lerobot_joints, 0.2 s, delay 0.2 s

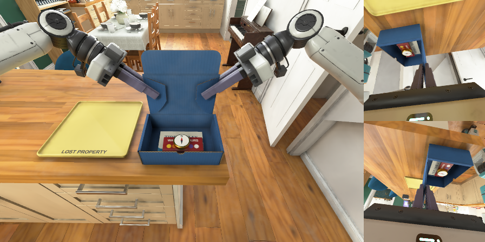R joints 77 39 -59 81 115 -78 -51, 534 -74 164, 0 76 -65, -100 -1 0, 8. L joints 91 43 -82 80 131 -70 -59, 536 83 164, -2 -77 -64, 100 -2 0, 7. Torso joints 390. Base. Head 0 45. Camera 151 0 426, 71 0 -71, 0 -100 0
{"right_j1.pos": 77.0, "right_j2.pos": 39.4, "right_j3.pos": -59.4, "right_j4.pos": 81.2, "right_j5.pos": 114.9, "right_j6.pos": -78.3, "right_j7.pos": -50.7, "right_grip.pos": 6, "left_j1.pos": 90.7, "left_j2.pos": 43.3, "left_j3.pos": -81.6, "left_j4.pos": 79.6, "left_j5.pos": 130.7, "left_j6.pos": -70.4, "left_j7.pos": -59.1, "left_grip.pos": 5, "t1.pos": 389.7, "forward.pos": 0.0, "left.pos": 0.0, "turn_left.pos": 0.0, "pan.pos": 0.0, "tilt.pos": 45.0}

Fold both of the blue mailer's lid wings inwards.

{"right_j1.pos": 76.9, "right_j2.pos": 39.7, "right_j3.pos": -59.5, "right_j4.pos": 82.2, "right_j5.pos": 114.5, "right_j6.pos": -77.2, "right_j7.pos": -49.8, "right_grip.pos": 0, "left_j1.pos": 89.6, "left_j2.pos": 49.6, "left_j3.pos": -80.1, "left_j4.pos": 83.7, "left_j5.pos": 130.9, "left_j6.pos": -72.0, "left_j7.pos": -59.7, "left_grip.pos": 39, "t1.pos": 389.7, "forward.pos": -0.1, "left.pos": 0.0, "turn_left.pos": 0.0, "pan.pos": -0.1, "tilt.pos": 45.0}
